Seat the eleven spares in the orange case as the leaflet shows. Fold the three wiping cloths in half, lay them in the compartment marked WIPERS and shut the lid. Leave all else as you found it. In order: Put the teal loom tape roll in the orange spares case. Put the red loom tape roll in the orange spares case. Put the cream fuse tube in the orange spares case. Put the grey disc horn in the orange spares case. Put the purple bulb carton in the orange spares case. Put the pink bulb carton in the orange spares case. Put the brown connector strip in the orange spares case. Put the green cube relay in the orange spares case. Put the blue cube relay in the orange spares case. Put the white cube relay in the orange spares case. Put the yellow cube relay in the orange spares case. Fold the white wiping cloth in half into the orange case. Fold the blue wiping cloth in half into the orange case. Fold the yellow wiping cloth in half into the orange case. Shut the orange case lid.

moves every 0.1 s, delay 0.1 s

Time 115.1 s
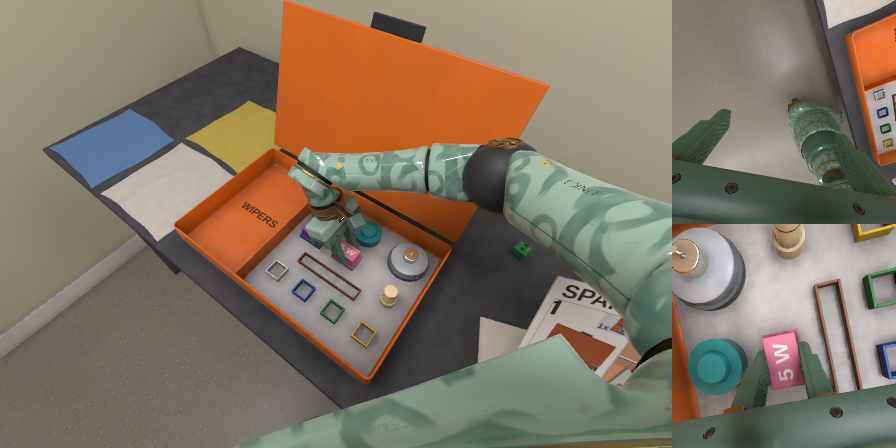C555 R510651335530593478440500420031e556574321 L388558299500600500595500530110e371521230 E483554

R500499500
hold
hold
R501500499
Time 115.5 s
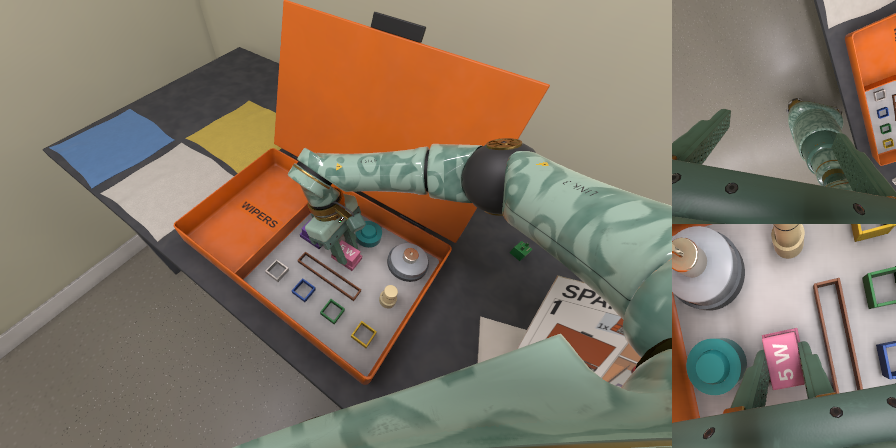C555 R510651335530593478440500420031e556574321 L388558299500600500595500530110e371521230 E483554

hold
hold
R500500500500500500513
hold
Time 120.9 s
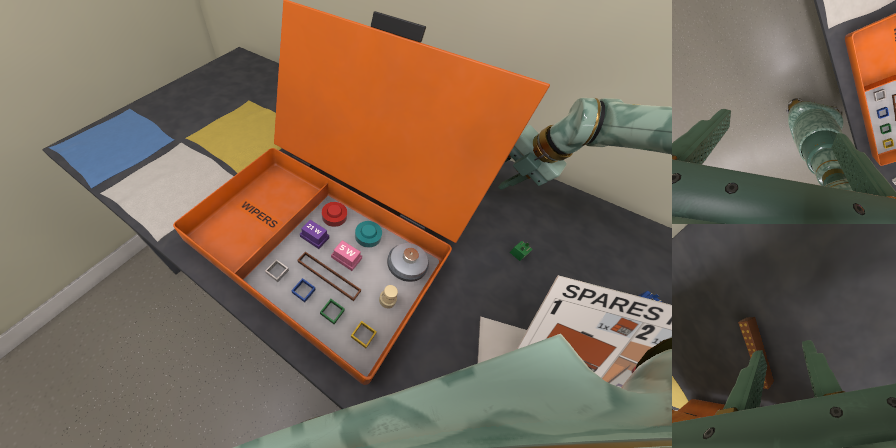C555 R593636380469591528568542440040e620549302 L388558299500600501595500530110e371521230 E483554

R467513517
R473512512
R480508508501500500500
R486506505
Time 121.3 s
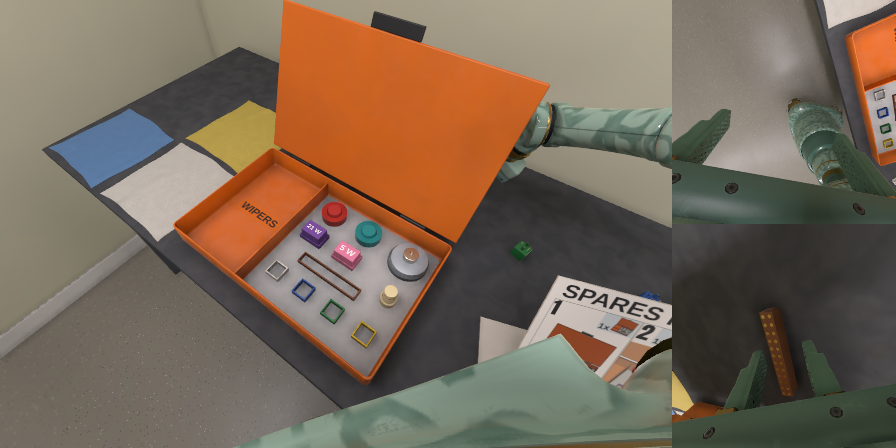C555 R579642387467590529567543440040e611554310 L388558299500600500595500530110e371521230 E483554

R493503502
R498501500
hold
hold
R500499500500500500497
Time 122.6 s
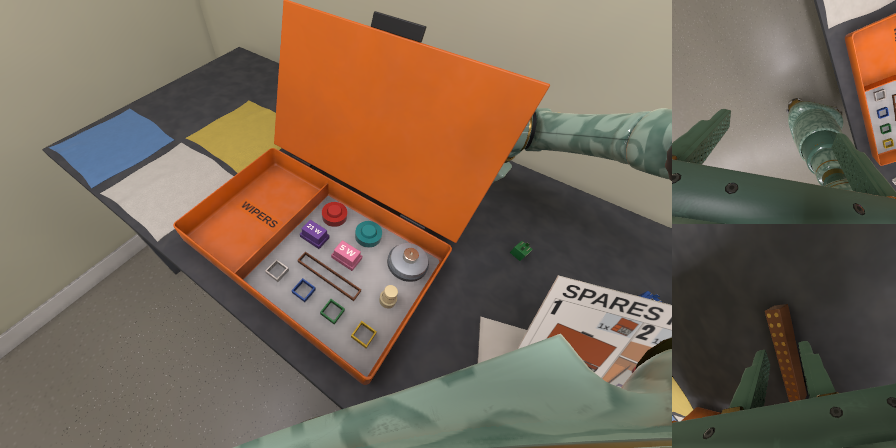C555 R575646389468590529567543440033e605558313 L388558299500600500595500530110e371521230 E483554

R498504502
R498504501
R498504501
R498505502
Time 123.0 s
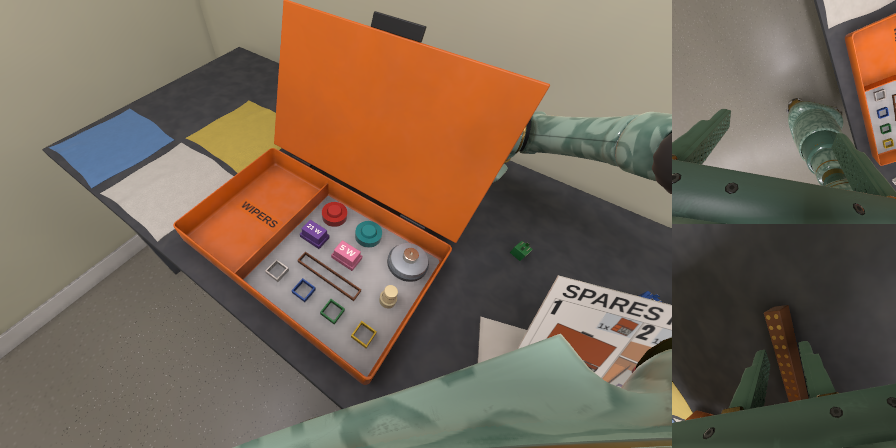C555 R574648390468590529566543439033e603559314 L388558299500600500595500530110e371521230 E483554

R498505501
R499505501
R499504501
R498504501
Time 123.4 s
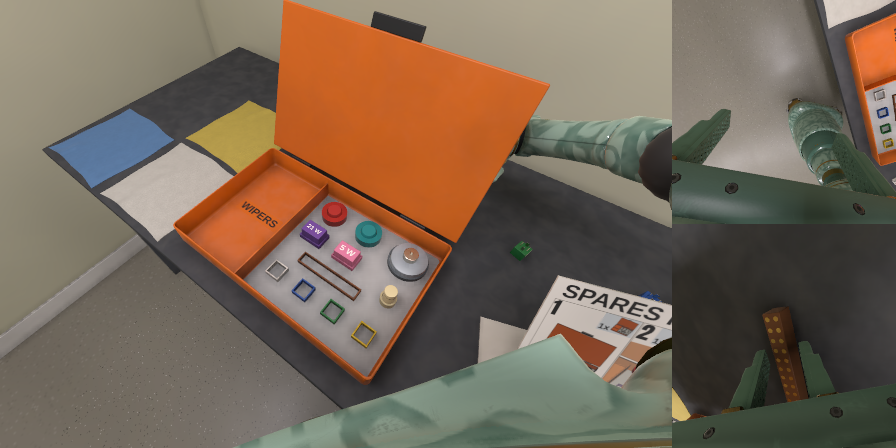C555 R573651390468590529566543439033e601561314 L388558299500600500595500530110e371521230 E483554

R498505502
R499505502
R499503501
R499502501
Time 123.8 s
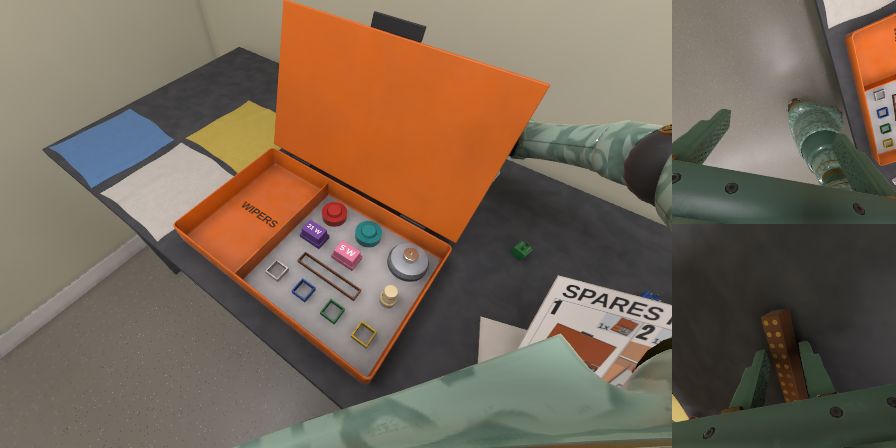C555 R573653391468590529566543439033e599564315 L388558299500600500595500530110e371521230 E483554

hold
hold
hold
R500499499500500500497
hold
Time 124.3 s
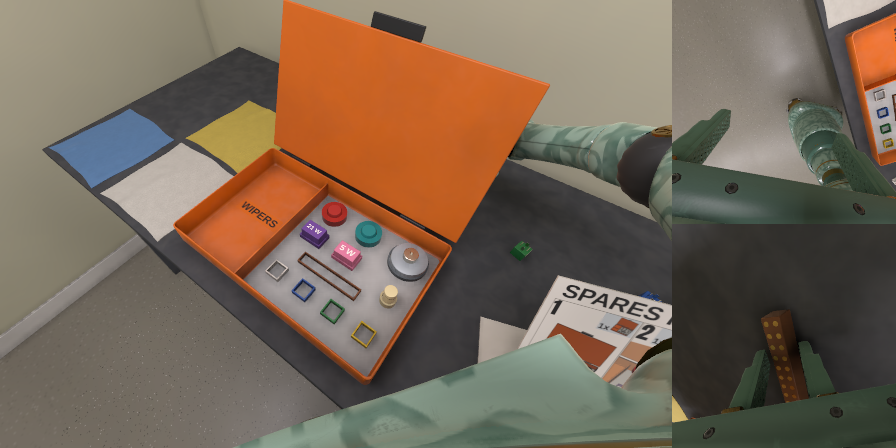C555 R572654392468590529566543439033e598564315 L388558299500600500595500530110e371521230 E483554

R500500500500500500497
hold
R500500499500500500497
hold
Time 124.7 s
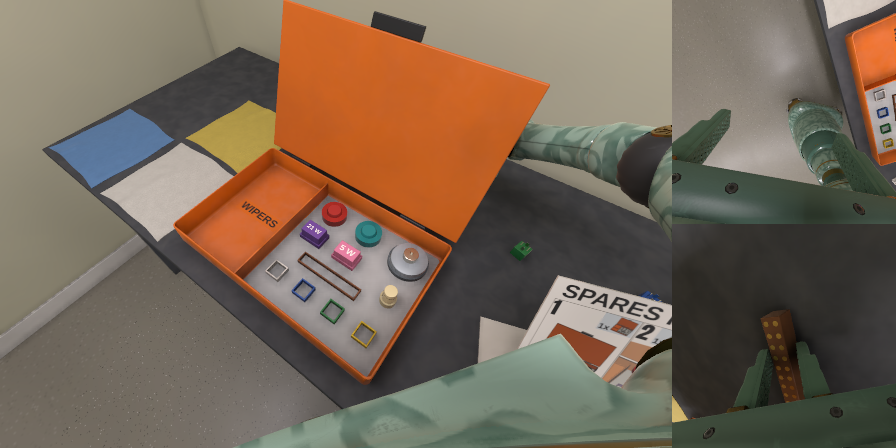C555 R572654392468590529566543439027e598564315 L388558299500600500595500530110e371521230 E483554

R500499500500500500497
hold
R500500500
hold
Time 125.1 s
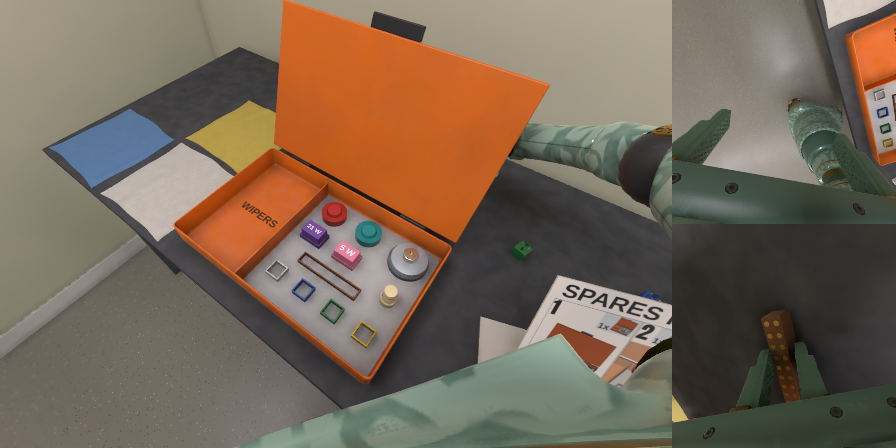C554 R572653392468590529566543439024e598564315 L388558299500600501595500530110e371521230 E483554

hold
hold
R503500497
R506500495
R511501492500500500497
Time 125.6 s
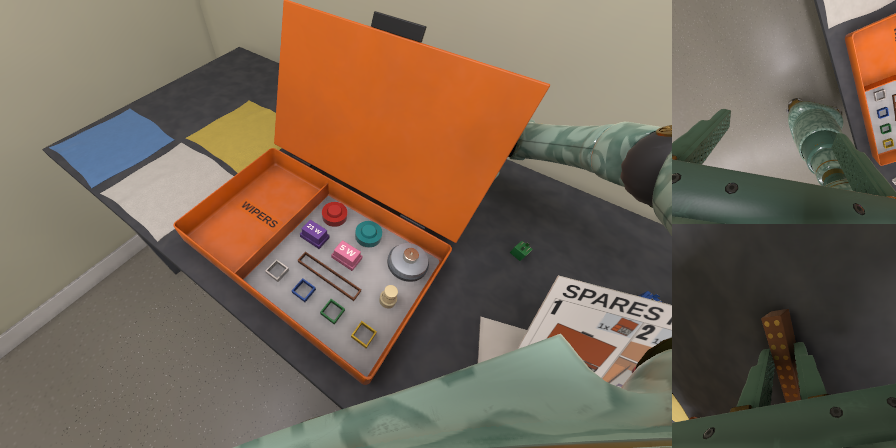C555 R573653391468590530566544439023e599564315 L388558299500600500595500530110e371521230 E483554

R514501490
R518501488500500500497
R520501487
R521501486
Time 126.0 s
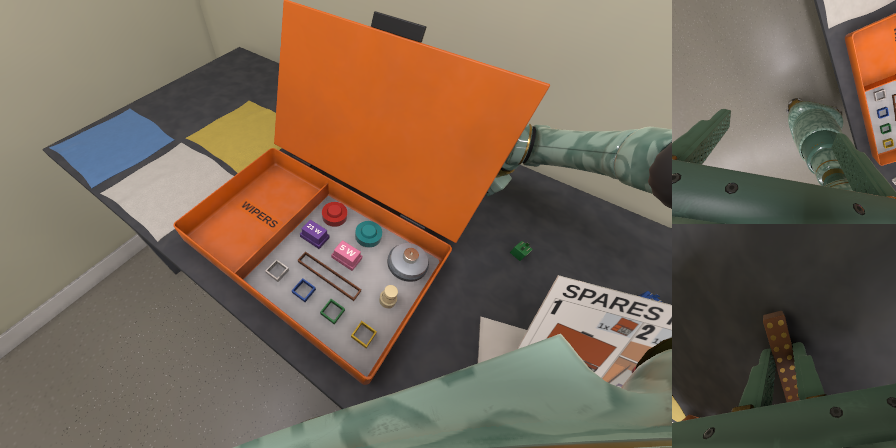C554 R579653387467590530566545439021e604563312 L388558299500600501595500530110e371521230 E483554

R521501485499500499500
R521501485
R521501485
R522501486
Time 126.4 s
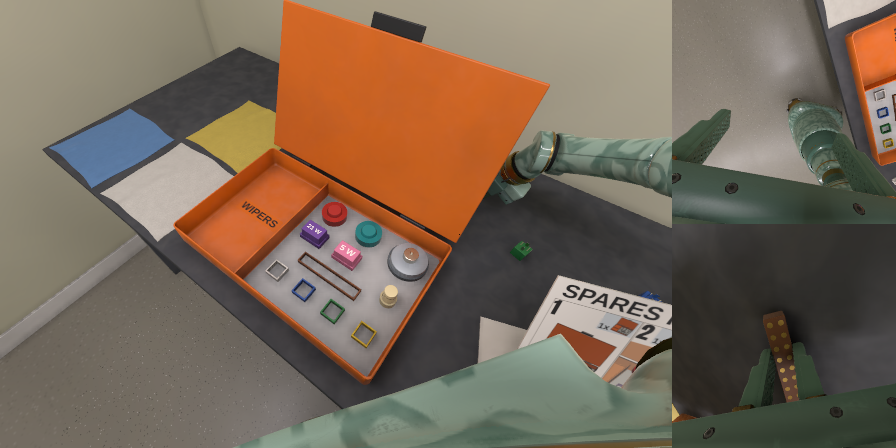C554 R588653381468590530566544439020e611561307 L388558299500600501595500530110e371521230 E483554

R522501486
R521501486
R520502486
R519502487
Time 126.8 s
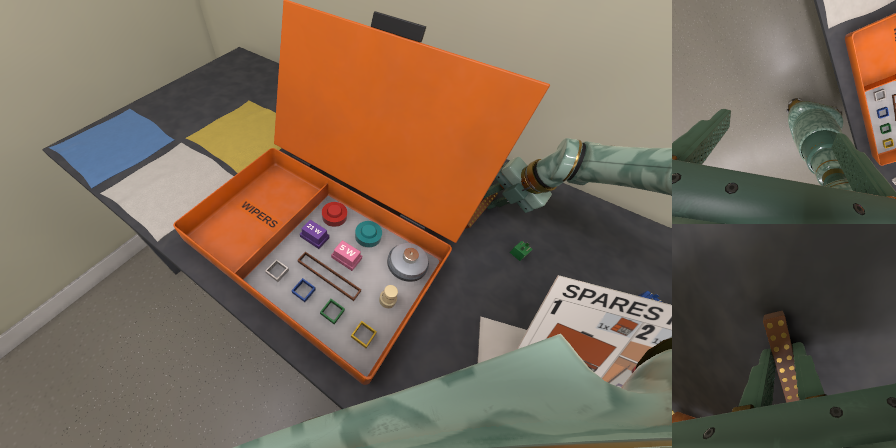C554 R597653375468590530566544439020e617559302 L388558299500600501595500530110e371521230 E483554

R516502489
R512502492
R509502494
R506502496
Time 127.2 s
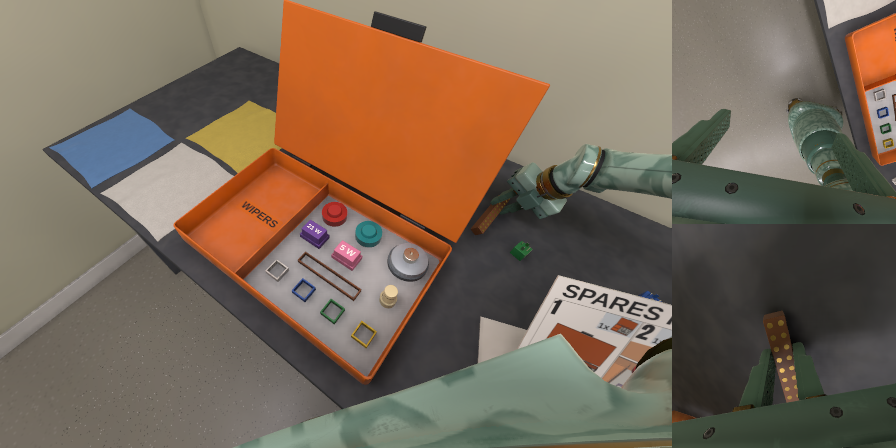C554 R603653371468590530566544439020e621558298 L388558299500600501595500530110e371521230 E483554

hold
hold
R500501500497500497500
R500501500495500495500
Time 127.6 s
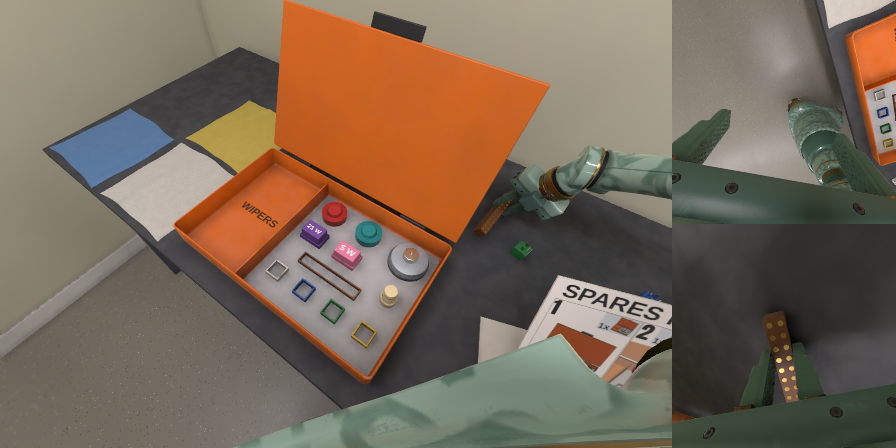C554 R603653371468590530566544439020e621558298 L388558299500600501595500530110e371521230 E483554

R500501500493500493500e491494513
R500501500492500491500
R499502501490500490500
R499502501489500489500
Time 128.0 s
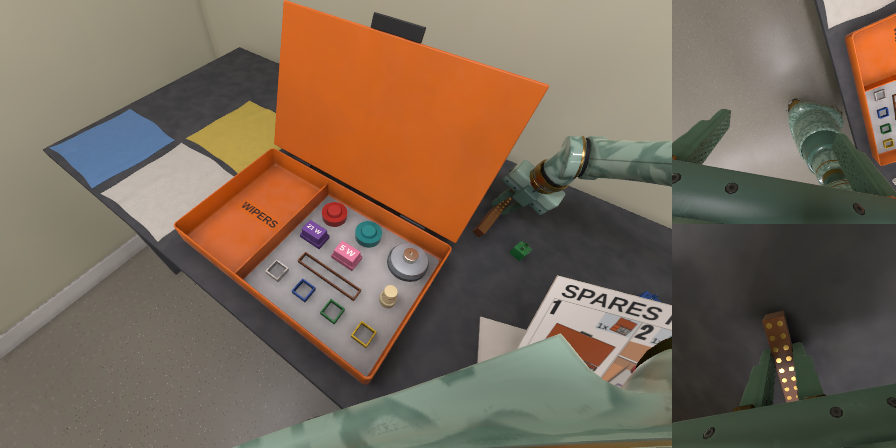C554 R603654371479596519570528435020e618556303 L388559299500600501595500530110e371521230 E483554

R499502501489499489500
R499501501490500489500
R499501501492500491500
R499501502495500494500
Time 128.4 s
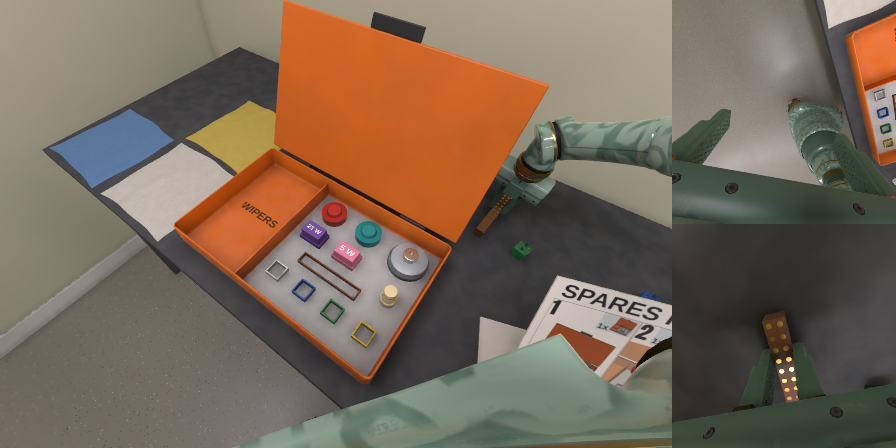C555 R603654371496600503573505432020e609556310 L388559299500600500595500530110e371521230 E483554

R499500501497500496500
hold
hold
R500500500
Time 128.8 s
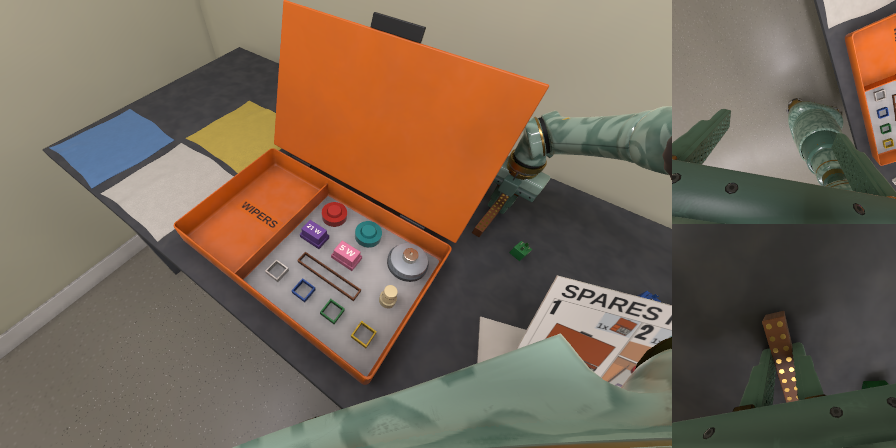C555 R602654372501600499574498432020e605557314 L388558299500600501595500530110e371521230 E483554

R500500500501500501518
hold
R500500500500500500500
hold
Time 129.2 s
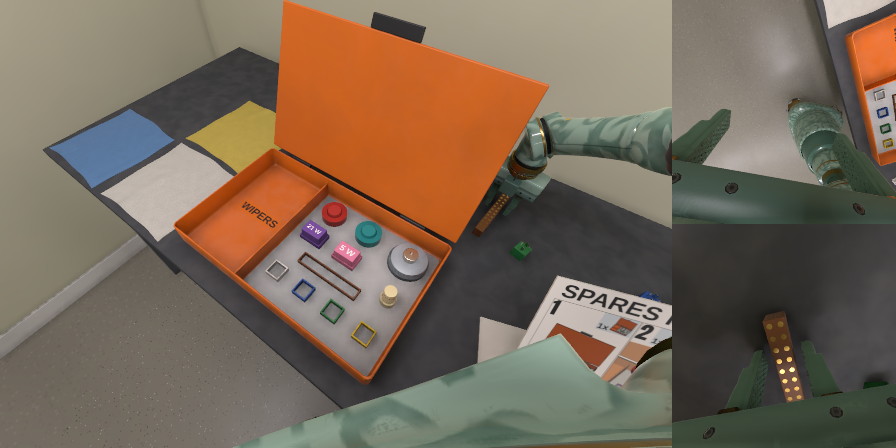C555 R602654372500600500574500432038e605557313 L388558299500600500595500530110e371521230 E483554

hold
hold
R499500497
R496500495
R494500493
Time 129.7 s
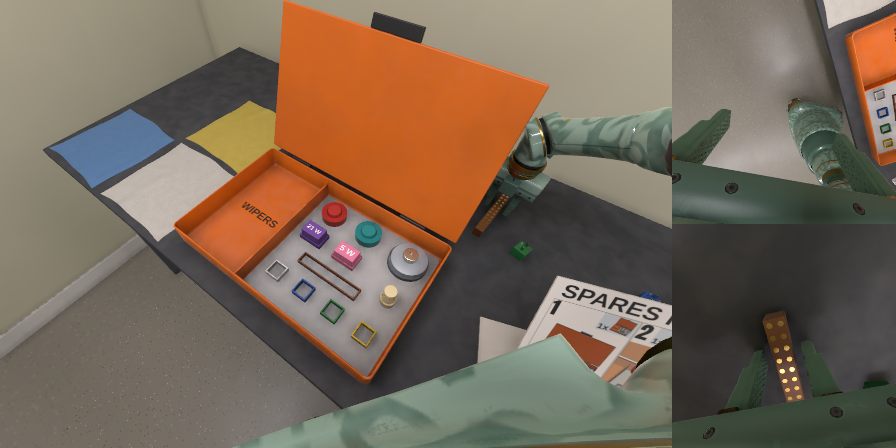C555 R602655371500600499574499432038e605556313 L388559299500600500595500530110e371521230 E483554

R493501491
R492501490
R492501490
R494501492501499500500
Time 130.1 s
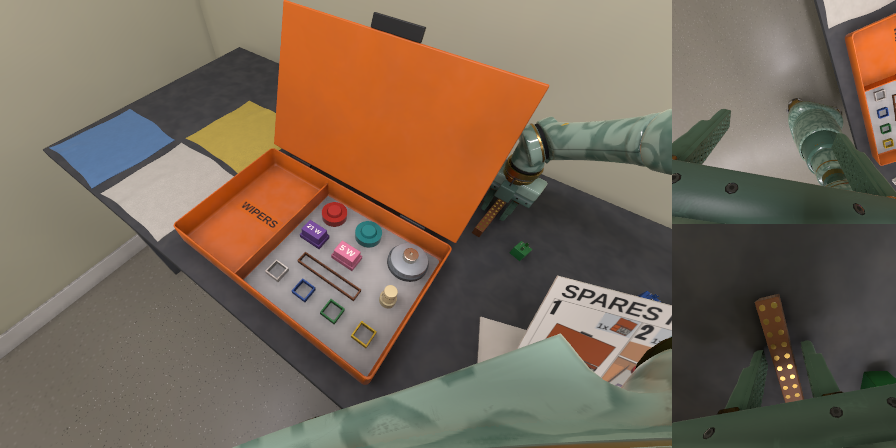C555 R599655368500600499574499432038e608555312 L388559299500600500595500530110e371521230 E483554

R495500495
R497499497
hold
hold
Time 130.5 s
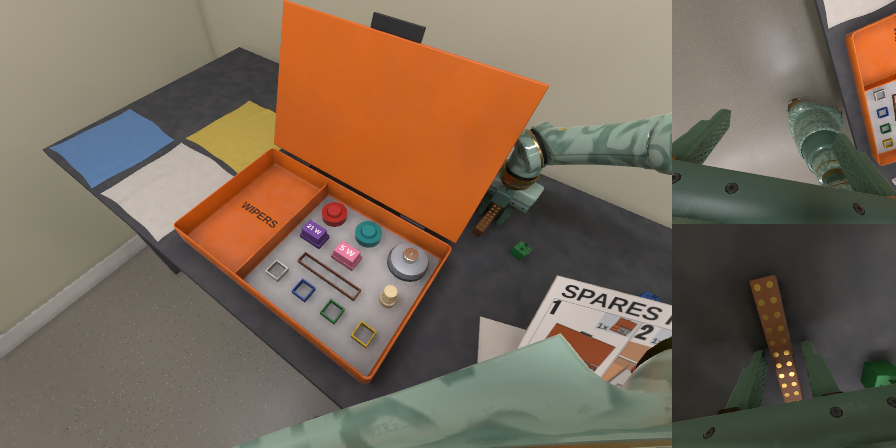C554 R597655365501600500574500433038e610554311 L388559299500600500595500530110e371521230 E483554

R500500499500500501494
hold
R500500500500500500494
hold
